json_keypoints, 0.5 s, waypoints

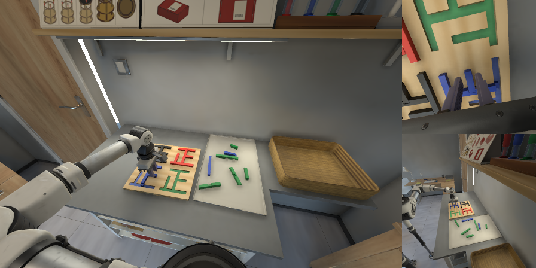R 642 255 55, 0 1 -100, -100 9 0, 24. Base. Head 3 38. Camera 256 5 600, 79 4 -62, 5 -100 0
{"arm": {"points": [642.1, 254.6, 174.6, 664.3, 253.3, 54.7, 620.6, 257.4, 54.6]}, "base": [0.0, 0.0, 0.000], "head": [0.052, 0.664]}

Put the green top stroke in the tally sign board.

{"arm": {"points": [619.2, 72.5, 180.7, 641.5, 75.2, 60.8, 597.9, 70.5, 60.6]}, "base": [0.1, 0.0, 0.000]}
